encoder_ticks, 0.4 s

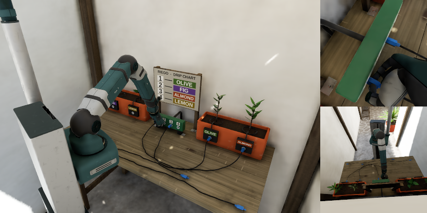R joints -22 58 91 12 111, 623 260 51, 22 70 -68, 21 -72 -66, 2, tips 16 35 105, 18 58 108, 7 45 63. Torso joints 739. Base. Camera -192 -739 847, 58 67 -46, 75 -66 -1
1793,2709,3088,2181,3315,2,16,35,105,18,58,108,7,45,63,739,0,0,2048

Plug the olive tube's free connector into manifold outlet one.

1794,2710,3082,2182,3311,0,22,56,92,23,38,94,7,45,62,739,0,0,2049
